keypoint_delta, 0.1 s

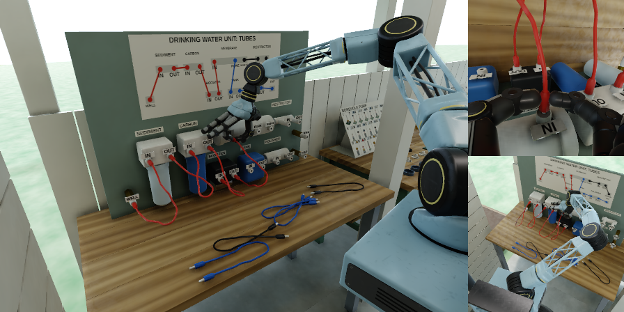R -15 371 1020, -35 93 -8, -80 -34 -49, 8, tips 0 -18 156, 30 127 155, 0 13 159, -30 124 158. Base. Camera 636, -1 39 92, 100 3 0

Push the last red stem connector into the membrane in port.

R495500508494497496507503503t500514493i500502498m500477485r500502498 B500500500
